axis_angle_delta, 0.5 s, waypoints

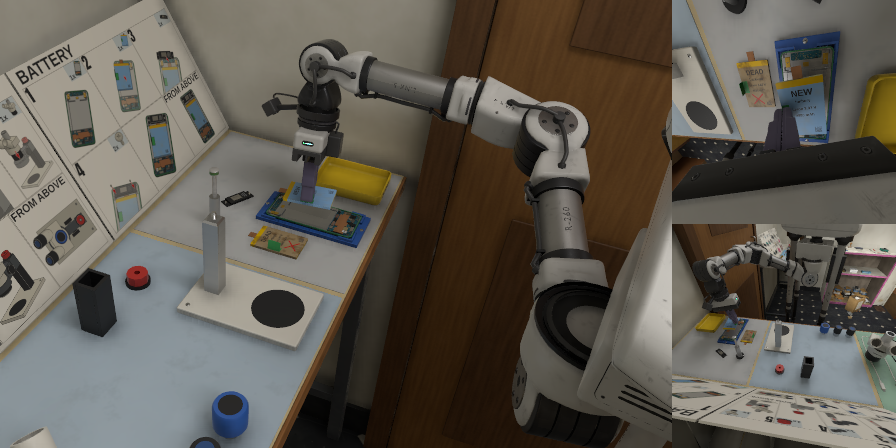R 727 -243 934, -7 20 -98, 30 -93 -21, 0. Base. Camera 281 562 1577, 34 -72 -61, -86 -50 10

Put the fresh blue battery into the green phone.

position: 0.2 -0.2 -3.3; rotation: -0.04 -0.04 -1.00 6.5
